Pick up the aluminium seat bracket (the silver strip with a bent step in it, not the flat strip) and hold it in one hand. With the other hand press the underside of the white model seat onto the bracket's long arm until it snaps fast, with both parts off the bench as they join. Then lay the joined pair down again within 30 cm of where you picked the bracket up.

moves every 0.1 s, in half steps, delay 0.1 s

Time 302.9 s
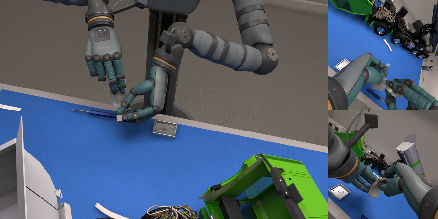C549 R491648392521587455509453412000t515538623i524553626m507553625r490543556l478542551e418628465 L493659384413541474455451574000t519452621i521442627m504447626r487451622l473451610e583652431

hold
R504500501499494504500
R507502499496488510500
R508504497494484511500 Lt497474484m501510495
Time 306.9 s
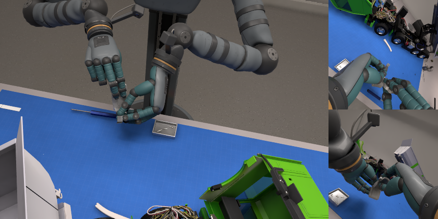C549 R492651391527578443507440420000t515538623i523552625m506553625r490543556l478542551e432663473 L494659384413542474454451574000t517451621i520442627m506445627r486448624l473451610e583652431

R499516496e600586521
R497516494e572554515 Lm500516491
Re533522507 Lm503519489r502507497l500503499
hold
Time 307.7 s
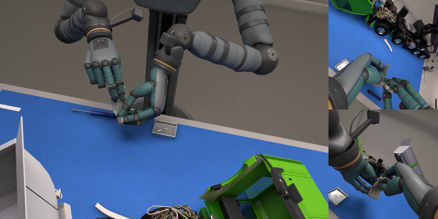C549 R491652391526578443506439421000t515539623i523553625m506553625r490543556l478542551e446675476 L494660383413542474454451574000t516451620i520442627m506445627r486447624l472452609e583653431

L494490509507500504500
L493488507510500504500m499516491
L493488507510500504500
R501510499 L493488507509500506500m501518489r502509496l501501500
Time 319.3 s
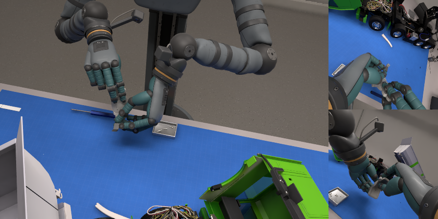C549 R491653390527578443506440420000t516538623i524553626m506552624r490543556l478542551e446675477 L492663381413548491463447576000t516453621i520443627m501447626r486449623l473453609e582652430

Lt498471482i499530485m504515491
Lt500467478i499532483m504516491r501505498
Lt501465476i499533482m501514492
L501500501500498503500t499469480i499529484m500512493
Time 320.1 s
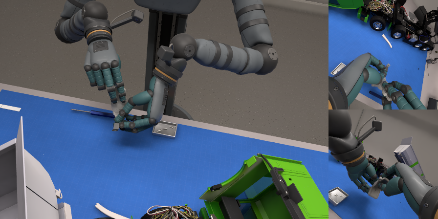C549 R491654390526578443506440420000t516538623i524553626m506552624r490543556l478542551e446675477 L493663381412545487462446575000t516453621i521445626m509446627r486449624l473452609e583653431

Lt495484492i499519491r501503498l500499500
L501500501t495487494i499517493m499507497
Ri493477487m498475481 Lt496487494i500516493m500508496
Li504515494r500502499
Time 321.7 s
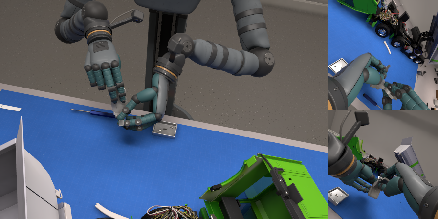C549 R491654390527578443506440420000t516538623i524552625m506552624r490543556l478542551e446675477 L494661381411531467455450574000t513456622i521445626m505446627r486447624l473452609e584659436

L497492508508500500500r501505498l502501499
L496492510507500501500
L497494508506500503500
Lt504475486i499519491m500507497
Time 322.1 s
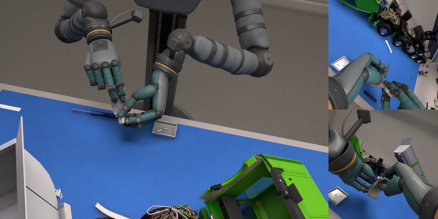C549 R491653390527578443506440420000t516538623i524552625m506552624r490543556l478542551e446675477 L494660382411532467454446570000t513456622i521445626m505446626r486447624l473450609e582659435

hold
hold
Lt505470482i501521490m500509496l501502499
Rt505542474 Lt508461472i502528486m500512494r501506497l500503499
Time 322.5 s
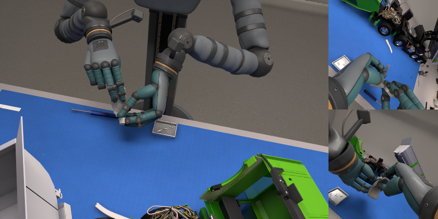C549 R491653391527578443506440420000t516538623i524553625m506552624r490543556l478542551e446675477 L494660382411532468455445570000t513455622i518444626m505446627r486448624l473450609e583659435

L499498501500500500500t509460470i501529484m500513493r501507497
L500500497499500499500t508460470i499531483m500514493r502508496
L501504493496502499500t508461471r502507497l501503499
L501506490
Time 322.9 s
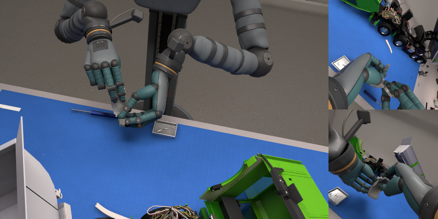C549 R491653390527578443506440420000t516538623i524553625m506552624r490543556l478542551e446675477 L494661381411532467455446571000t515453621i520444626m503446627r486448624l472451609e583659435

L503506492497500500500m502514492l500502499
L503504494497500500500t506465477i499529485m502513493r501505498l501501500
Lt505471483i500525488m501510495r501504499
Li499525488m499508496l500499500
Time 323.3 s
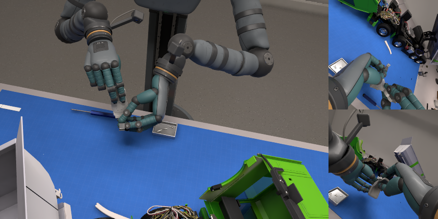C549 R491654390527578443506440420000t516538623i524553625m506552624r490543556l478542551e446675477 L495662379411531467455448572000t515453621i520444626m505447627r486449624l473453608e583659436

Lm500509495
hold
L501500501
R499498504 L504500501
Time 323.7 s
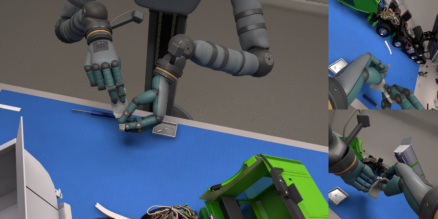C549 R491654390527578443506440420000t516538623i524553625m506552624r490543556l478542551e446675477 L495662379411532467455448572000t515454621i521444626m504446627r486449624l473452608e583659436

R493496507 L508500500499500499500
R484496510 L517498500
R477494511 L524498499499504496500
R473492513501500501500 L524500496497508489500e525480494
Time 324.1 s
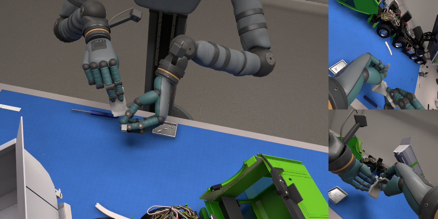C549 R489653391527578443506440420000t516538623i524553625m506552624r490543556l478542551e443675479 L497662379411532467455449573000t515454621i521444626m503446627r486449624l473452608e586659437

R470494510504502501500 L521500496494512483500
R472498503510504501500 L518502496494518477500
R476502496513506501500e479476484 L516504496494522475500
R480504492517506503500e474470477 L514504494494522472500
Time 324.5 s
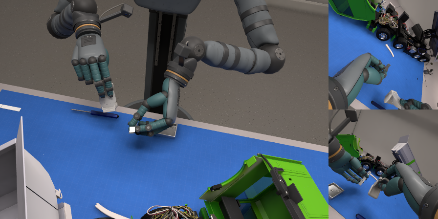C549 R483652393525581447504444417000t516538623i524553625m506552624r490543556l478542551e438671478 L502663378413544476457458580000t515454621i521444626m503446627r486449624l473452608e591653435

R482506487520506503500e483470469 L513502496494522472500
R480508486520508503500i494477488m498476482 L513504496494522472500
R483508486521508504500e490472467 L513504496493522473500
R483508486521508504500e484464468 L513504496493520473500
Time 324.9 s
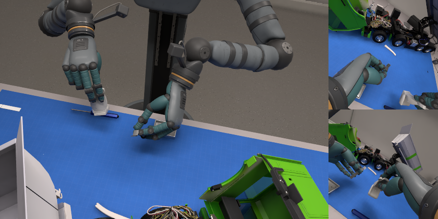C549 R478655390521588458501457410000t516538623i524553626m506552624r490543556l478542551e435665471 L505665377421561488463470588000t515454621i521444626m503446627r486449624l473452608e592647432

R480508486520508503500e490468470 L513502496493520470500
R480508486521508501500 L510504496493522470500
R482508484523508503500 L510504496493522473500
R483508486521508504500 L511504497493522473500
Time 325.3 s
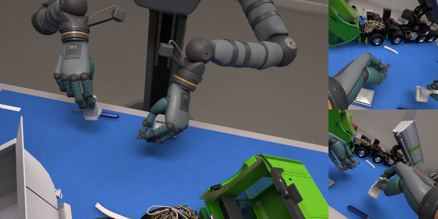C549 R474657387517594470496470405000t516538623i523553626m506552624r490543556l478542551e434660466 L507666376433574495471481594000t515454621i521444626m503446627r486449624l473452608e592643430

R483508486520508503500e501472473 L511504497494522472500t505470481m501510495r501504498
R483508486520508503500e496466476 L511504497494522472500
R479510484520510503500e500468475 L510504496493522473500
R480510486520508503500 L508506497493522473500
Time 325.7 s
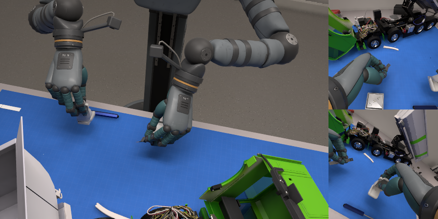C549 R470659384513598485491486401000t516538623i523553626m506552624r490543556l478542551e434654461 L511668375450586501484490598000t516454621i521444626m503447627r486449624l473452608e591639428

R483510486521508504500e507470473 L510504499494520472500
R482508484520508503500e504462473 L510504499493520470500
R483508486518508501500e507466476 L510506499493522473500
R486512489517506503500e514480480 L508506497493522473500
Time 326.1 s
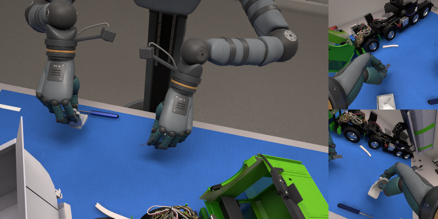C549 R465662380511599502484503401000t516538623i523553626m506552624r490543556l478542551e435645454 L514670374473596503501497600000t516454621i521444626m503446627r486449624l473452608e588634426

R489516492513504504500 L508508497494520475500
R491520494507504501500 L508516500496516479500
R497522500503502500500 L507522501496512484500
R500524503 L504524501496508490500
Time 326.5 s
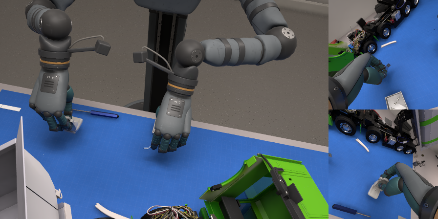C549 R463666378510599510481512403000t516538623i523553626m506552624r490543556l478542551e437645453 L516673373490599502515500599000t516454621i521444626m503446627r486449624l473452608e586633425

R500520503 L501526501
R500514503 L500520503
R501508501 L500514503500500500500
hold
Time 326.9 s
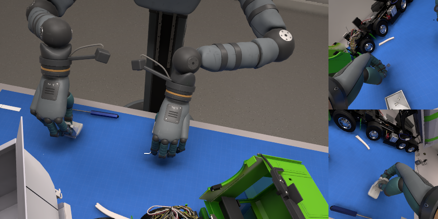C549 R463670378510599510481512403000t516538623i523553626m506552624r490543556l478542551e437646454 L516678373493600501517500598000t516454621i521444626m503446627r486449624l473452608e586635425

hold
R500498503
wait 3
R500502503 L501502501
R500506503501500499500 L501506501
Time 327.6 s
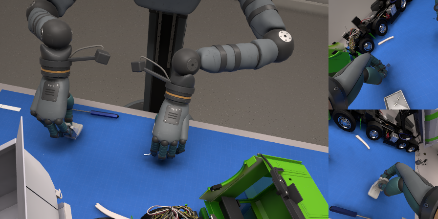C549 R463670378510599510481512403000t516538623i523553626m506552624r490543556l478542551e436646454 L516678373493600501517500598000t516454621i521444626m503446627r486449624l473452608e586635425

R500510503 L500510503
R501512501t504542474i494476487m498476483 L500510503
R500512503501500499500 L500510503
R500508503 L501508501
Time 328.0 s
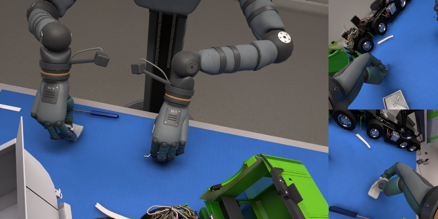C549 R463672378510599511481513403000t516538623i524553626m506552624r490543556l478542551e437647454 L516680373493600501517500598000t516454621i521444626m503446627r486449624l473452608e586637426

Ri494477488
Rt502533483i495483492m498481488 Lt504476487i499519492m501508496r501503498
Rt500512496i499494498m499493497 L501498504t501491497i499507498m500503499r500501500
Rt500499500i499501500m499500500 Lt499500500i499500500m500499500r500499500
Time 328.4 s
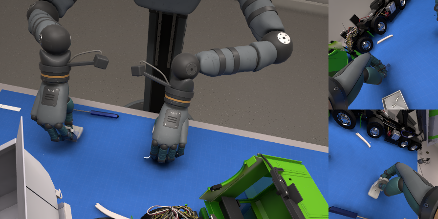C549 R462673378511599511481513403000t516538623i526552625m506553624r490543556l478542551e437647454 L516681373493600501517500598000t517454621i524444626m504446627r486448624l473452608e586637426

Ri498502500m500501499 Lt498501500i498499500m500499500r500499500l500498500
Rt500499499i500502500m500501499 Lt499501499i499499499m500498499r500498500l500497500
Rt500499499i500502499m500502499 Lt500502499i499498499m500498499r500497500l500496500
R501500501t500495500i499507500m500506500r500499501l500499501 Lt500506500i499495499m500493499r501494499l499493500
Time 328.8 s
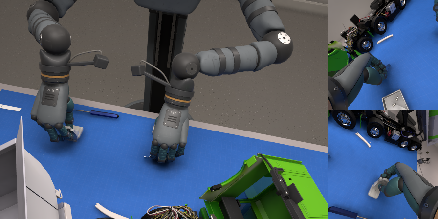C549 R462673378511599511481513403005t515535623i525555626m506555624r490543556l478542551e437647454 L516681373493600501517500598000t516456622i521441626m503444627r486446624l473450608e586637426

Rt500489501i499513500m500512501r500500503 Lt499511502r501493498l499490501
Rm501512501r500498506l501498505 Li500498499r501493498
R500498503t500495501r500499503l501499504 Li500501500m500499500l500492501
Rr500497504l501499506 Lt500502501
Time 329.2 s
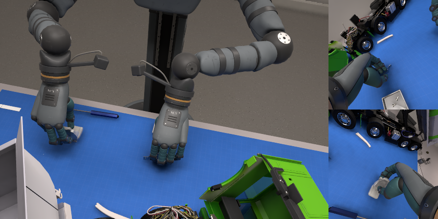C549 R463673378511599511481513403027t515525624i524567626m506567625r490542560l478540554e437647454 L516681373493600501517500598014t515466623i520437625m503438626r487439622l472440609e586637426

Rm500501500r500498504 Lm501501499l501497500
Rl500499504
Rl500500502
Rr500501501
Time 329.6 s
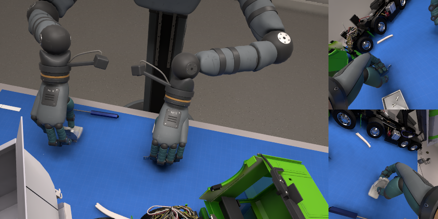C549 R462673378511599511481513403028t515525624i524568626m506568625r490540565l478539560e437647454 L516681373493600501517500598014t515467624i520438626m504439625r487438622l473436609e586637426

Rr500501501 Lr500501500
hold
R500500503499500499500
R500498503500502494500
R500498503500502489500
R497498503500504480500 L499500501
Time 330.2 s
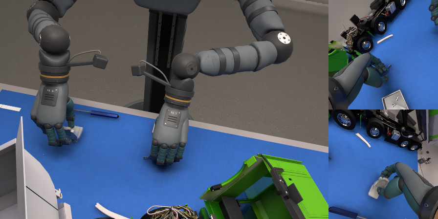C549 R462673378513599511481513403028t515526624i524568626m506568625r490540566l478539560e436648454 L516681373493600501517500598014t515467624i520438626m504439625r487438622l473436609e586637426

R494498503500506472500
R493496504500508466500
R493496504500508463500e499518513 L500502503
R494496503500508463500
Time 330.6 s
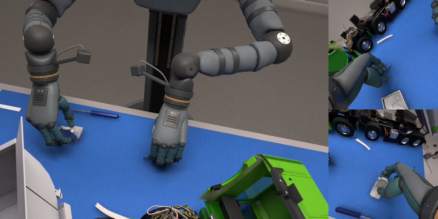C549 R462673378532594510480518404028t515526624i524568626m506568625r490540566l478539560e434649457 L516681373493600501517500598014t515467624i520438626m504439625r487438622l473436609e586637426

R497498503500508466500
R496500504500508466500 L500500503
R496500504500508469500
R497500503500506477500 L500500503
